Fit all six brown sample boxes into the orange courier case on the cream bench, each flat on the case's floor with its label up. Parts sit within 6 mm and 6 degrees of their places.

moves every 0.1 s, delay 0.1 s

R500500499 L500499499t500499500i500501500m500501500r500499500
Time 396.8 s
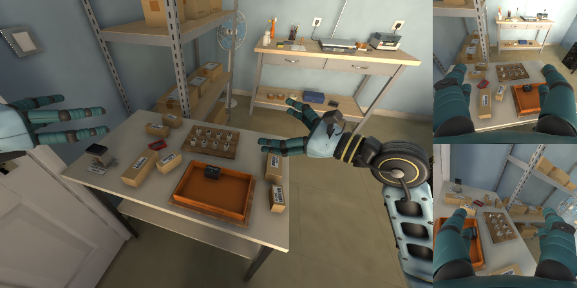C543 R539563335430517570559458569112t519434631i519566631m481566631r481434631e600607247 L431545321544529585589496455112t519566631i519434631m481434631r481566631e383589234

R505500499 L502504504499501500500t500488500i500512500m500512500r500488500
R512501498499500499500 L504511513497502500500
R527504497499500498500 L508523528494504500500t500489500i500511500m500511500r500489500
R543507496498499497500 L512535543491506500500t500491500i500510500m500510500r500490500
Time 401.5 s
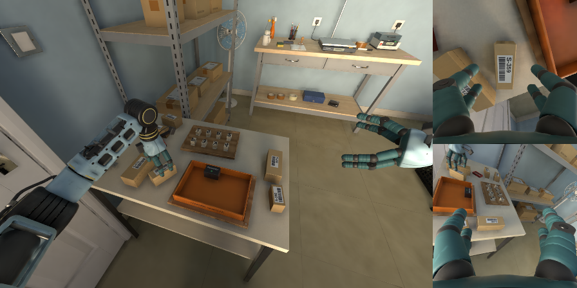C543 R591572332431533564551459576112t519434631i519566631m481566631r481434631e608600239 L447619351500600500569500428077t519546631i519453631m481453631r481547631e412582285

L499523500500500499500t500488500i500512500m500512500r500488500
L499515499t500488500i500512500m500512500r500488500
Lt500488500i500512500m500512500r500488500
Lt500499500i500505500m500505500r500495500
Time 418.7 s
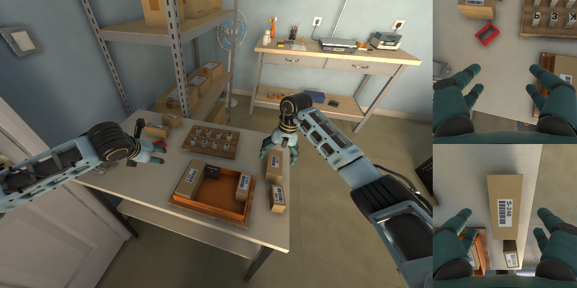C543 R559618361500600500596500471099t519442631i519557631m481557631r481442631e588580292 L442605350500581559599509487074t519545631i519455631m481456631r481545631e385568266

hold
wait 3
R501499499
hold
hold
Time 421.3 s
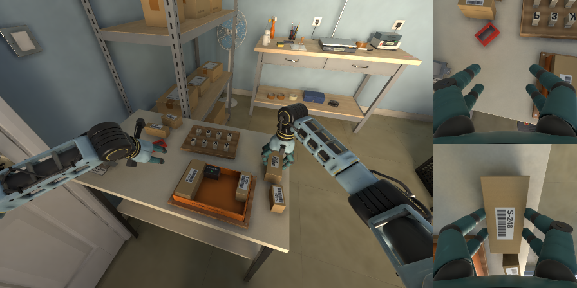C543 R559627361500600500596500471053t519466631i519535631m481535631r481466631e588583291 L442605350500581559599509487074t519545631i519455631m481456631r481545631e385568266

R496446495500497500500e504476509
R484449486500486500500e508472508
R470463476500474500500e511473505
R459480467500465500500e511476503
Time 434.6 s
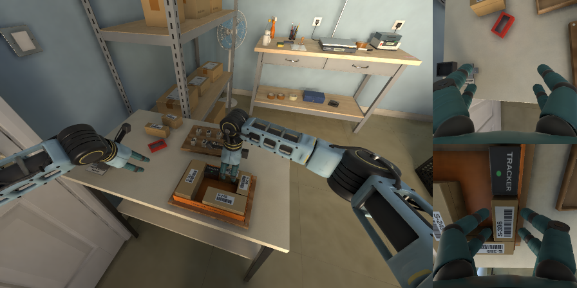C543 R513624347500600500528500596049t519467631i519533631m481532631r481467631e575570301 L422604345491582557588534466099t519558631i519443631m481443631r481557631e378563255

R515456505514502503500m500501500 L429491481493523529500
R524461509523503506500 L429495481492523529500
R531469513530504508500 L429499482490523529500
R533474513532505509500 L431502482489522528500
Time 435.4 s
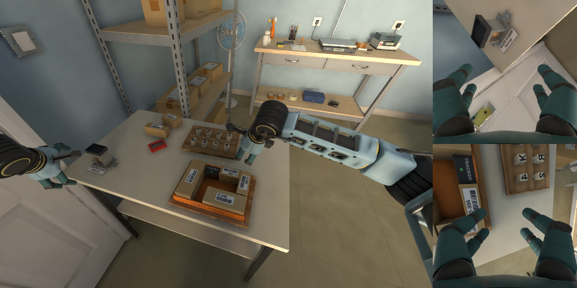C543 R526603355489587547537459584053t519465631i519534631m481534631r481465631e599564291 L375603333468579552525560424099t519558631i519443631m481443631r481557631e372552231

R508495503 L485502495497505507500
hold
R502499500501500500500
R501499499
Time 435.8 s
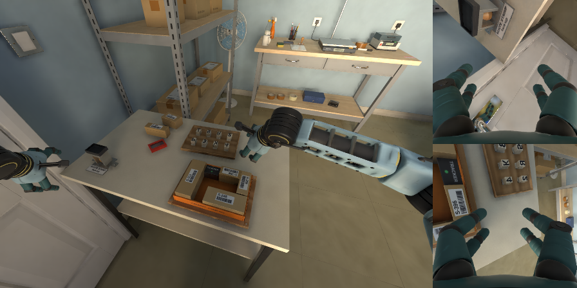C543 R530600356486581558540451578053t519465631i519534631m481534631r481465631e604564287 L367604331464578551512558419099t519558631i519443631m481443631r481557631e373551229

hold
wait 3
R502500500 L502499500
hold
hold
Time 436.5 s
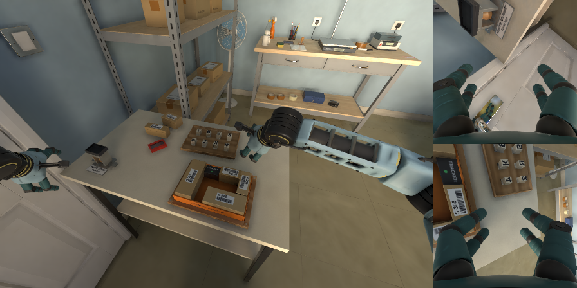C543 R530600357487580558540451577053t519465631i519534631m481534631r481465631e604564287 L367604332464578551512558419099t519558631i519443631m481443631r481557631e373551229

hold
hold
B500501497
B502506490
L501499499 B504512478
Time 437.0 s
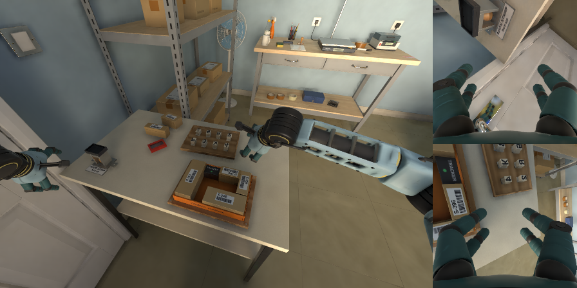C543 R530600357487580558540451577053t519465631i519534631m481534631r481465631e604564288 L367604332464578551511558419099t519558631i519443631m481443631r481557631e373551229

B506519465
B507525453
B509530444
B511535435
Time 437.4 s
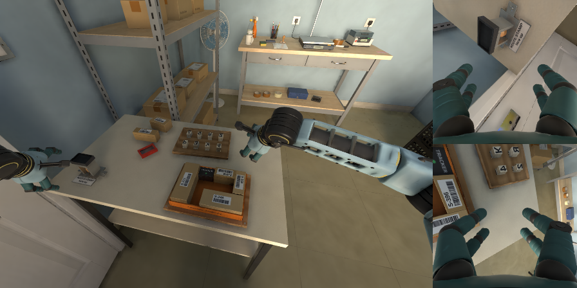C543 R530600357486580558540451577053t519465631i519534631m481534631r481465631e604564289 L367604332464578551511558419099t519558631i519443631m481443631r481557631e374551226

B513538428
B515541422
B516543419
B516545416
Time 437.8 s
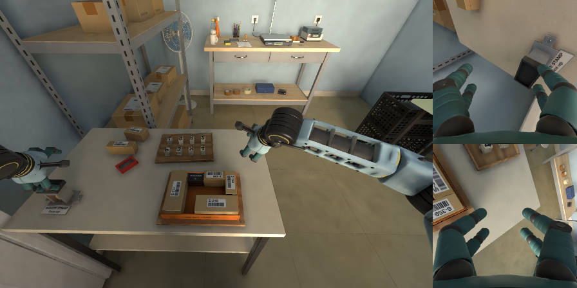C543 R530600357487580558540451577053t519465631i519534631m481534631r481465631e604564290 L367604332464578551512558419099t519558631i519443631m481443631r481557631e374551225

L501499499 B515544417
B515543419
B514540423
B513537429
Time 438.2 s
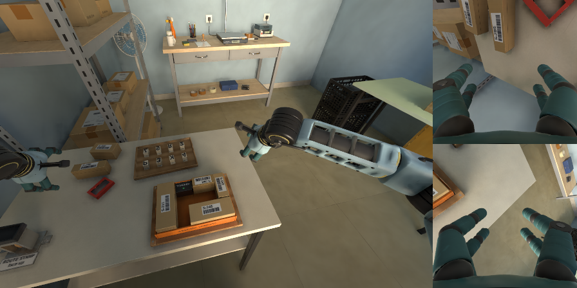C543 R530600357487580558540451577053t519465631i519534631m481534631r481465631e604564290 L368604332464578551512558419099t519558631i519443631m481443631r481557631e375551225

B511533437
B509529446
B507524456
B505518468
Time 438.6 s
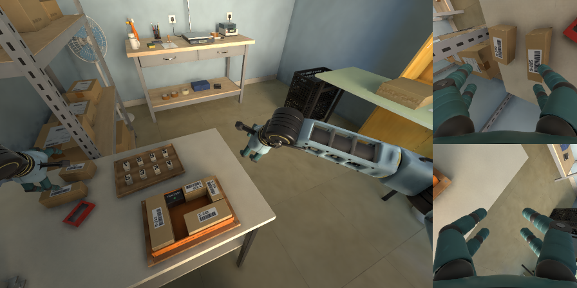C543 R530600357487580558540451577053t519465631i519534631m481534631r481465631e605564288 L368604332464578551512558419099t519558631i519443631m481443631r481557631e374551227

B503511480
hold
hold
hold
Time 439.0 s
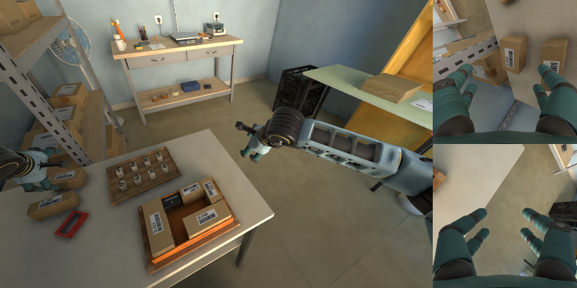C543 R530600357487580558540451577053t519465631i519534631m481534631r481465631e605564287 L368604332464578551512558419099t519558631i519443631m481443631r481557631e373551229

hold
hold
hold
hold
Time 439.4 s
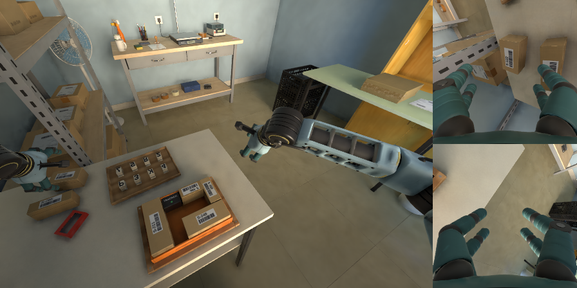C543 R530600357487580558540451577053t519465631i519534631m481534631r481465631e604564287 L367604332464578551512558419099t519558631i519443631m481443631r481557631e373551229

hold
L499502502496500498500
L495505506492500494500
L490511512485499489500
L486516517479499485500
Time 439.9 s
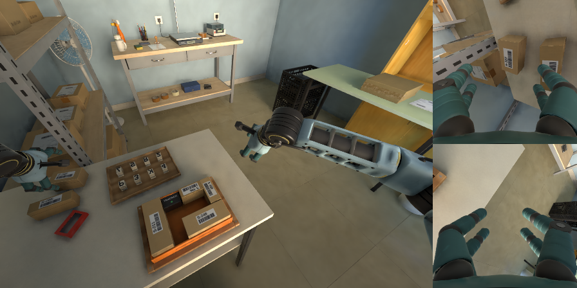C543 R530600357487580558540451577053t519465631i519534631m481534631r481465631e604564288 L367605332465581548513555417099t519558631i519443631m481443631r481557631e372552231

L484519520475500482500
L484520521474500481500
L486519520475500482500
L489517517478500484500
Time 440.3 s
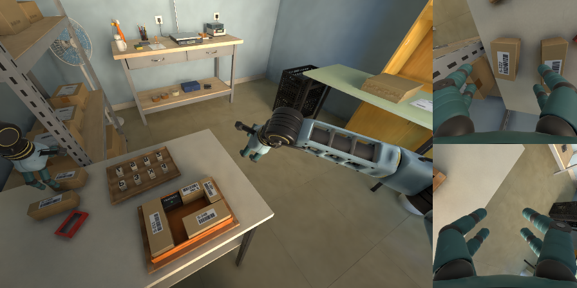C543 R530600357487580558540451577053t519465631i519534631m481534631r481465631e604564287 L362612338482595524521528406099t519558631i519443631m481443631r481557631e375559248

L492513513483500488500
L496508507488500493500
L498503503494499497500
hold
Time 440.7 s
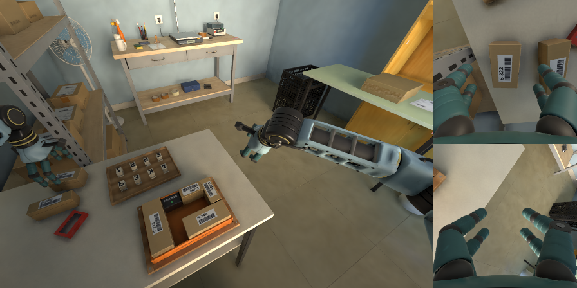C543 R530600356487580558540451577053t519465631i519534631m481534631r481465631e604564287 L359617343500600503524503403099t519558631i519443631m481443631r481557631e386562269

hold
L501499499500500501500
L501500499
hold
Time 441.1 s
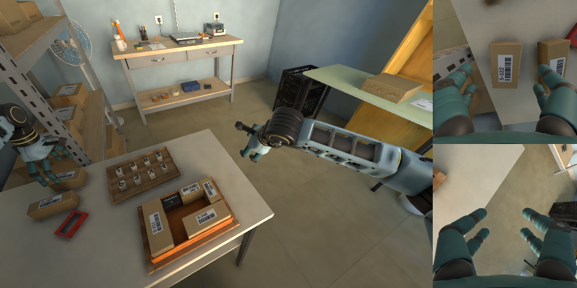C543 R530600356487580558540451577053t519465631i519534631m481534631r481465631e604564287 L358617343500600500525500403099t519558631i519443631m481443631r481557631e388562272

hold
L501509498t500488500i500511500m500512500r500489500
L501518498i500512500
L501524498t500488500i500511500m500512500r500489500
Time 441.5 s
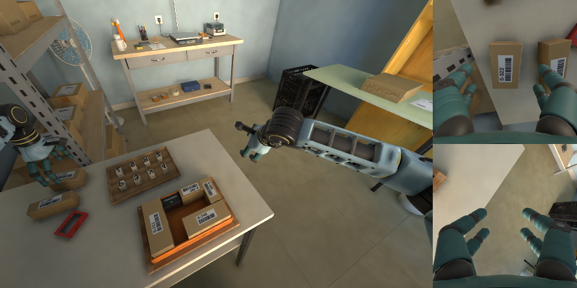C543 R530600356487580558540451577053t519465631i519534631m481534631r481465631e604564287 L358618343500600500524500403095t519555631i519444631m481444631r481556631e388562272

L501522498t500488500i500511500m500511500r500489500
L501515498t500488500i500511500m500512500r500489500
Lt500488500i500511500m500512500r500489500
Lt500495500i500510500m500505500r500490500
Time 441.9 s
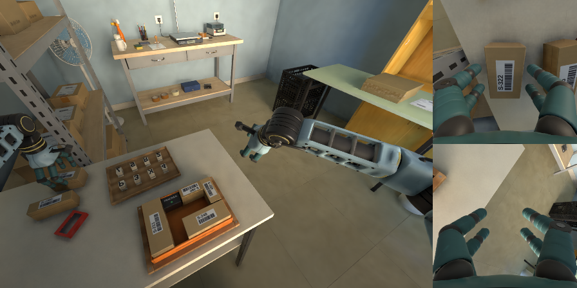C543 R530600356487580558540451577053t519465631i519534631m481534631r481465631e604564287 L358626343500600500524500403064t519539631i519458631m481459631r481542631e389565272

Lt500501500i500505500m500501500r500495500
Lt500499500i500500499r500500499
Lt500492499i500510499m500511499r500491499
Lt500485497i500520496m500520496r500481496
Lt500482496i500527494m500527494r500473494
hold
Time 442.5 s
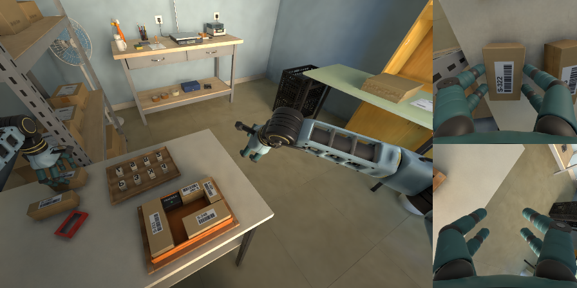C543 R530600356487580558540451577053t519465631i519534631m481534631r481465631e604564287 L358626343500600500524500403054t519533631i519464631m481465631r481535631e389566272

Lr500475494
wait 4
L501490498
L502480498
L504460497
L510447496
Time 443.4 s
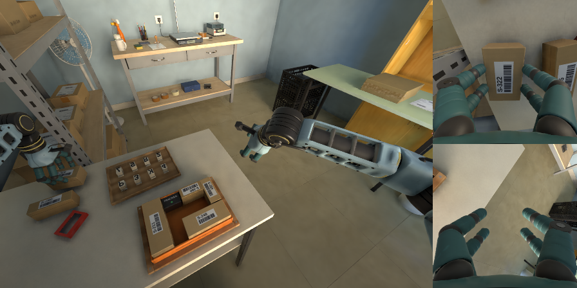C543 R530600356487580558540451577053t519465631i519534631m481534631r481465631e604564287 L358623343500600500524500403053t519533631i519464631m481465631r481534631e388565272

L532450492501498501500e484487481
L555465486501497501500e481494473
L574482480501496501500e481498469
L583492478501496500500
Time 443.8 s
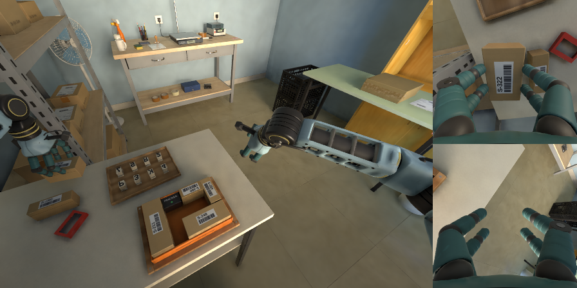C543 R530600356487580558540451577053t519465631i519534631m481534631r481465631e604564287 L369608341498600502526502404053t519533631i519464631m481465631r481534631e383561266

L586497477501496499500
L586499477501497499500
L586500477501497499500
L586500478501496499500
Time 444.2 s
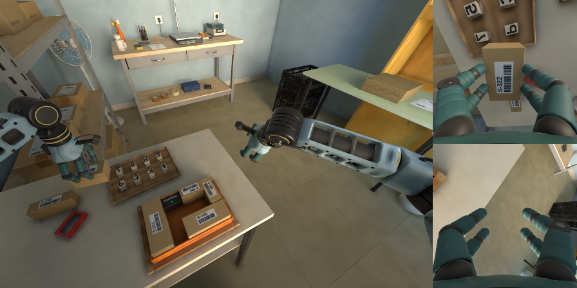C543 R530600357487580558540451577053t519465631i519534631m481534631r481465631e604564287 L397607334497600504530505405053t519533631i519464631m481465631r481534631e379561258

L586500478501496499500
L586499478501496499500e514507524
L586499478501496499500
L586499478501496500500
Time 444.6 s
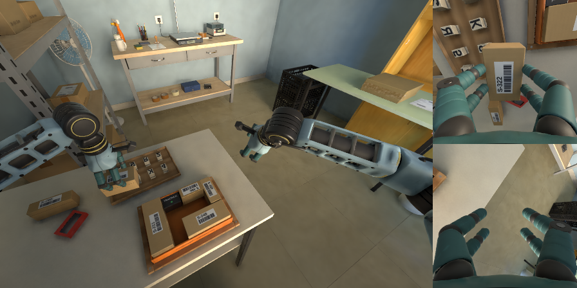C543 R530600357487580558540451577053t519465631i519534631m481534631r481465631e604564287 L425607327496600505535506406053t519533631i519464631m481465631r481534631e381564262

L586500478502496500500
L585500478502496500500
L584499478502497499500e543504543
L581499479502497499500e547497542
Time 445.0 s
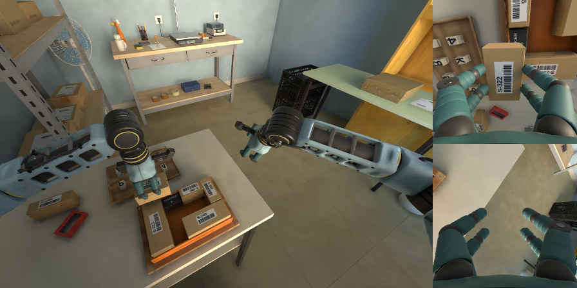C543 R530600356487580558540451577053t519465631i519534631m481534631r481465631e604564287 L453607320495600507539509408053t519533631i519464631m481465631r481534631e391567274

L572499481501497500500e543489537
L559501484501497500500e541490530
L541503489e530493520
L525505493501499499500
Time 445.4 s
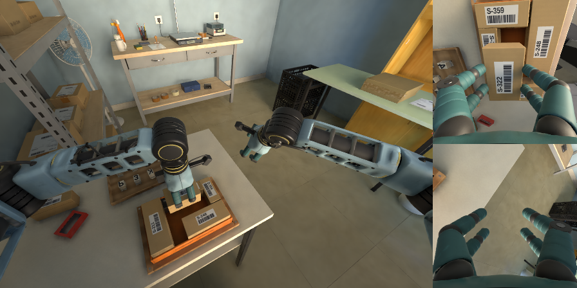C543 R530600356487580558540451577053t519465631i519534631m481534631r481465631e603564287 L476608315494599509542510410053t519533631i519464631m481465631r481534631e405566288

L512504496
hold
hold
hold
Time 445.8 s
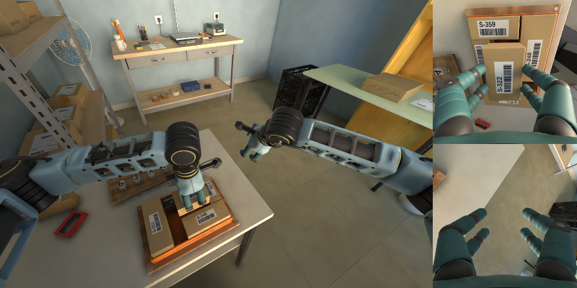C543 R530600356486580558540451577053t519465631i519534631m481534631r481465631e604564287 L481609314495599509543511410053t519533631i519464631m481465631r481534631e410565290

hold
hold
hold
L498500500
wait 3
